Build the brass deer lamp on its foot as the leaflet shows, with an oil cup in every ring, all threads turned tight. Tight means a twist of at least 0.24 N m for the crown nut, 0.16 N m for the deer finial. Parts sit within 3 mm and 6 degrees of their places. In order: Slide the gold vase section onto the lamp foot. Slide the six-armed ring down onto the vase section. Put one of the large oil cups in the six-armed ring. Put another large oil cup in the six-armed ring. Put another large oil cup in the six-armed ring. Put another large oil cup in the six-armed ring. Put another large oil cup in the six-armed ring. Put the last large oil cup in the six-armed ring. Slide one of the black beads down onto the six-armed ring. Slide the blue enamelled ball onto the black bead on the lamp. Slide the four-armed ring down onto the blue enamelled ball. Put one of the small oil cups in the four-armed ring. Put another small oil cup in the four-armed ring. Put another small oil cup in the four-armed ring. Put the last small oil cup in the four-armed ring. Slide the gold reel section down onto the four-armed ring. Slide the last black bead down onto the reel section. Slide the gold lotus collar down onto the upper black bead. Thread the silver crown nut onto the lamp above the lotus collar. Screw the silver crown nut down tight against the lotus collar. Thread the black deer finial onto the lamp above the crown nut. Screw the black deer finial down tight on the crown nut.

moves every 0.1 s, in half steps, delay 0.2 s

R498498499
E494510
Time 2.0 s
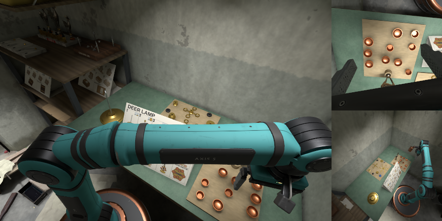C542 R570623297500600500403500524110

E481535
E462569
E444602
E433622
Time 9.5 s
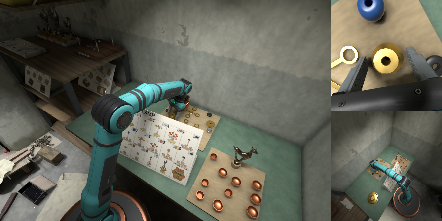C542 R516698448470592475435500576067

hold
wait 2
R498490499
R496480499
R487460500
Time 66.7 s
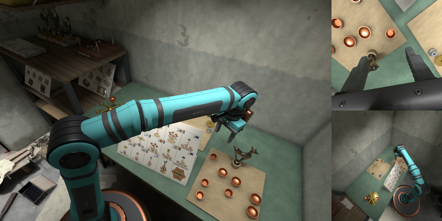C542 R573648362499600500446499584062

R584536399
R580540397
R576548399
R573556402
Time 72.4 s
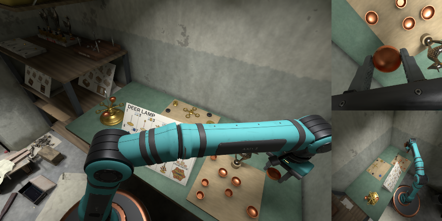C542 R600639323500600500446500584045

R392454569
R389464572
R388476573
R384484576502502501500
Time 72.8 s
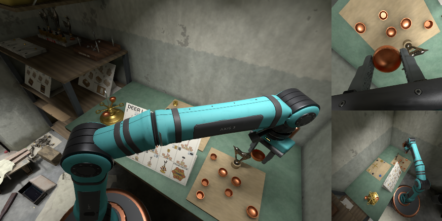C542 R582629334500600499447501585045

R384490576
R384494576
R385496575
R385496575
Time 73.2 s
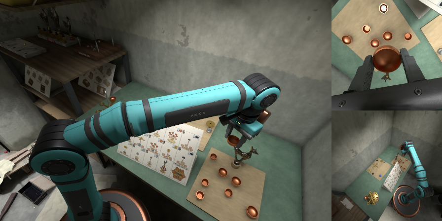C542 R563626348500600499447501585045

R385496575
R384496577502502501500
R384498577
R385498577
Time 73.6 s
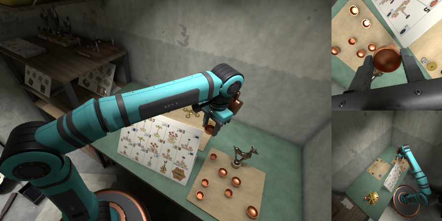C542 R543626361500600499447501585045

R384498575
R384498575
R383496577502502501500
R383496577
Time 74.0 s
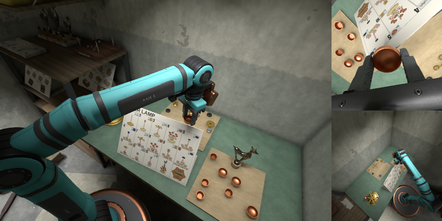C542 R523626375500600499448501585045

R384496577
R385498576
R385498576
R386498579502502501500
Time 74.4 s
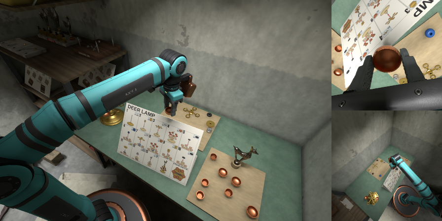C542 R503626388500600499449501586045

R384498578
R384498578
R386498577
R386496577
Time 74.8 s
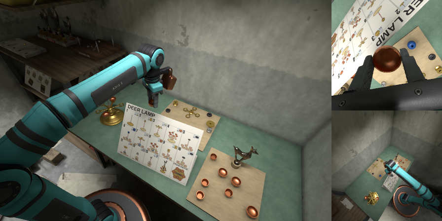C542 R483626402501600499450501586045

R386496577
R386496577502502501500
R385498579
R385500579
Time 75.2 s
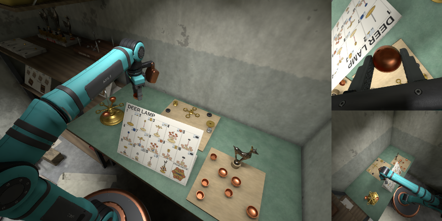C542 R463626415501600500450501586045

R384500577
R385498577
R386500578501502503500
R386504578
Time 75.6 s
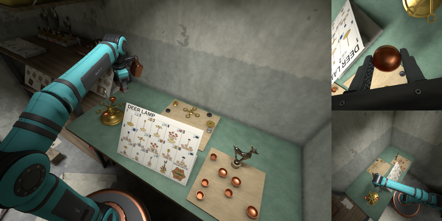C542 R443626429501600500450501587045

R386512578
R393516573
R425514552
R462506527
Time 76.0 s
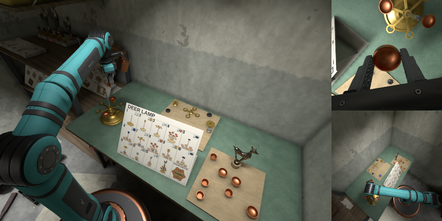C542 R423628442501600500451501587045

hold
hold
R501498498
hold
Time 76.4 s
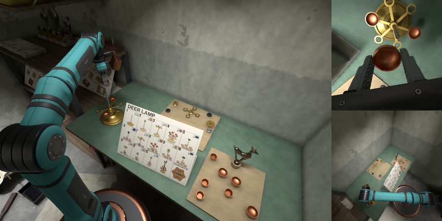C542 R416629447500600500451500587045

hold
R501498498
R504498497
hold
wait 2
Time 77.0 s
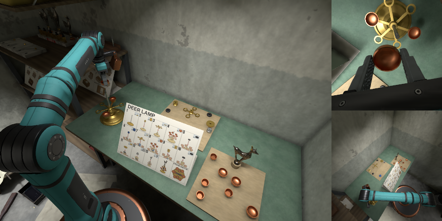C542 R416630447500600500451500587045

hold
R465514522
R429534545
R405560564
R407576563500502500500
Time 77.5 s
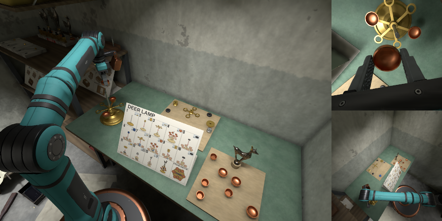C542 R414631449500600500451500587045

R424592549
R441608536
R462622523
R477626513
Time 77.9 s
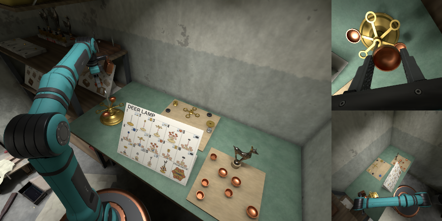C542 R399645460501600500452501588045

R491618504
R498604499
R501580498
R504554497
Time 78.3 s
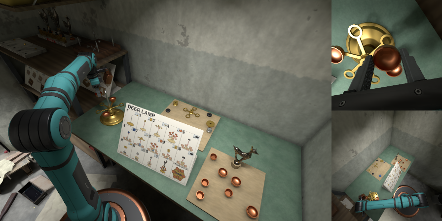C542 R394667462500600500452500588045

R501528498
R502510496
hold
hold
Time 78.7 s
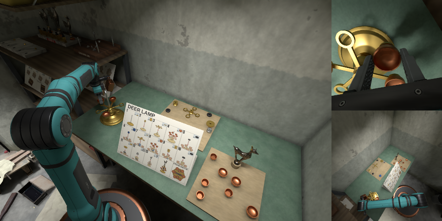C542 R394677462500600500452500588045

hold
hold
hold
R503494499
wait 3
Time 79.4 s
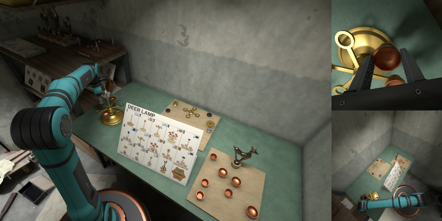C542 R394677462500600500452500588045

R502502496
R502506496
R501510498
R501512498
R501510498
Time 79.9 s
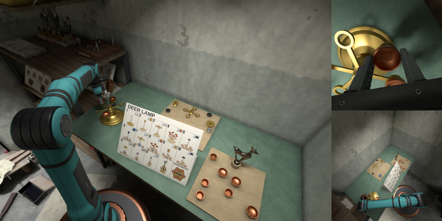C542 R395678462500600500452500588045

R502508496
hold
hold
hold
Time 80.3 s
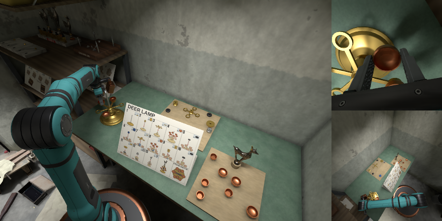C542 R395680462500600500452500588045

R501498498500500500511
hold
hold
hold
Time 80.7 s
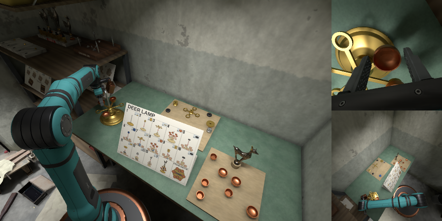C542 R395680462500600500452500588056

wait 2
R501488498
R501476498
R499450497
R502426496
R502396496
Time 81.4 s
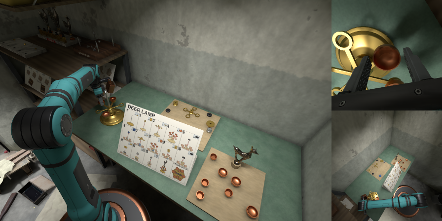C542 R395678462500600500452500588056

R508378493
R518370485
R532372474
R550382459
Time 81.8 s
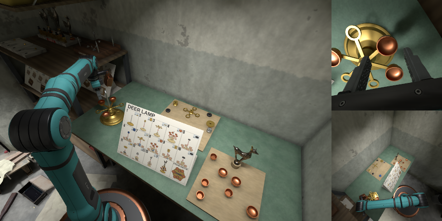C542 R395660462500600500452500588056

R566394447
R582412433
R595430427
R601446421
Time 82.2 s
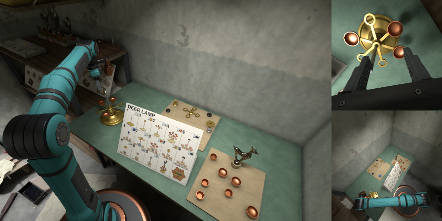C542 R404640455500600500452500588056

R604460418500500500503
R605474416
R608484415
R609490414499500497500
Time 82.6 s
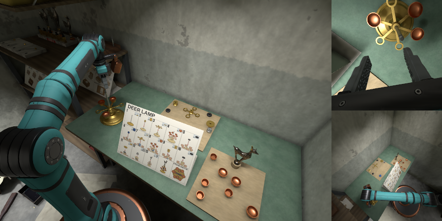C542 R421631442499600500452499588056

R612494413
R611498415
R609500414
R609500414
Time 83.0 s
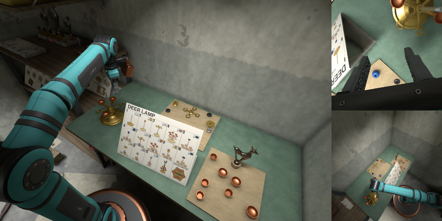C542 R438629429499600500452499588059

R609500414
R611500415
R611500415
R609500414
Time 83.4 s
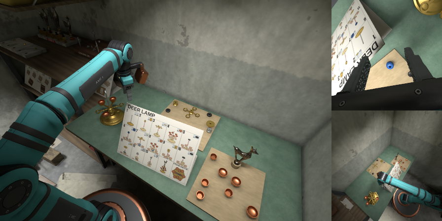C542 R459629412499600500452499588059

R609498414499500497503
R609498414
R611500415
R611500415
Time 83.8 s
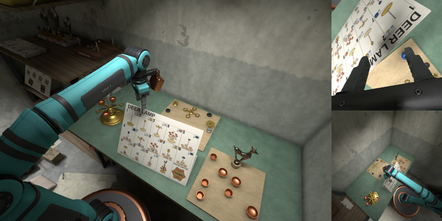C542 R476629399499600501452499588062

R611500415
R612500413
R612500413
R610500412
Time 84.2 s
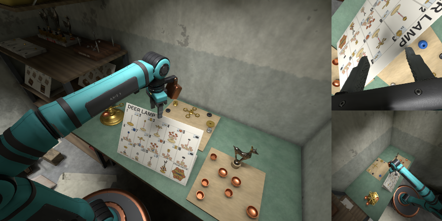C542 R497629383499600501452499588062

R609500414
R609500414
R611500415
R611498415
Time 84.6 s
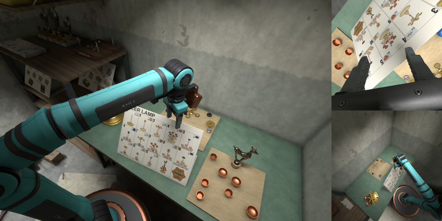C542 R516629368499600501452499588062

R611500415
R610500412
R610500412
R609500414
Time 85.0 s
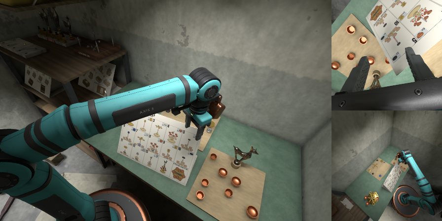C542 R535629353500600501452499588062

R609500414
R609502414
R609506414
R609510414
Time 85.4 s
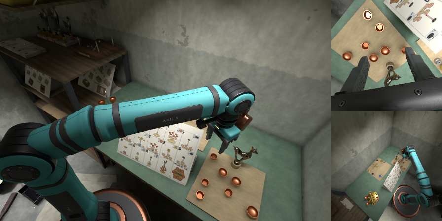C542 R554629338500600501452499588062

R608518415
R605528416
R604540418
R597556423
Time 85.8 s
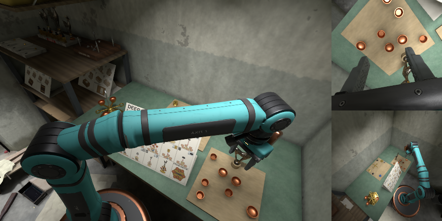C542 R574631324500600501452499588062

R590570428
R575590438
R561606451
R542620466
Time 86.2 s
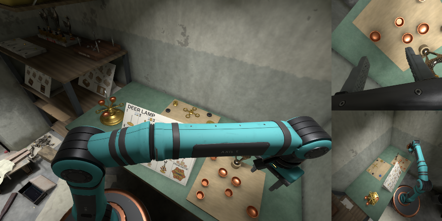C542 R591642311500600500452499588062

R525628479
R509632487
R503632495
R499622497
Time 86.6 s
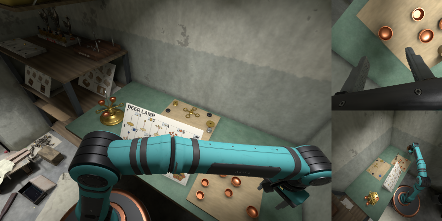C542 R598663305500600500452500588062

R497604501
R496578500
R496554498
R498528499
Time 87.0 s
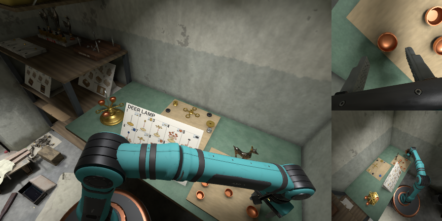C542 R598684305500600500452500588062

R498512499
hold
hold
hold
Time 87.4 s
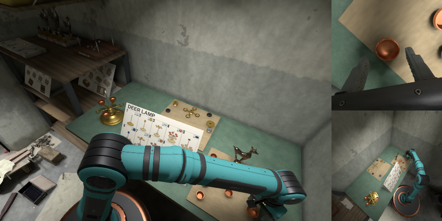C542 R598690305500600500452500588062

hold
hold
R496496498
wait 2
R496506500
R496514500
R496526498
R496532498
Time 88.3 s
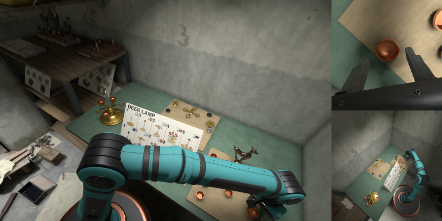C542 R598690305500600500452500588062

R496532498
R498526499
R498516499
R498510499
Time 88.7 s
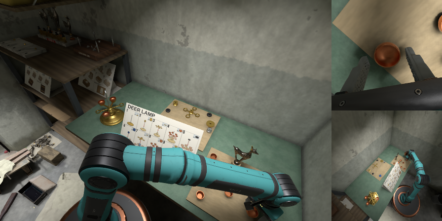C542 R598696305500600500452500588062

hold
hold
R498498499500500500472
hold
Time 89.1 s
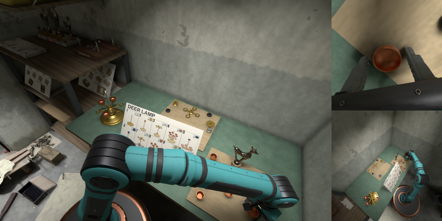C542 R598698305500600500452500588062

hold
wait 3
R498490499
R497478501
R495456504
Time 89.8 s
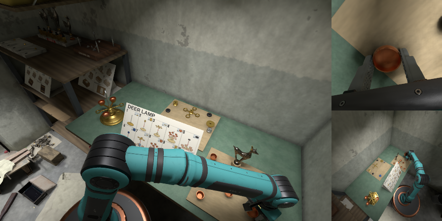C542 R598698305500600500452500588045

R493434512
R489408528
R484392546
R475388566
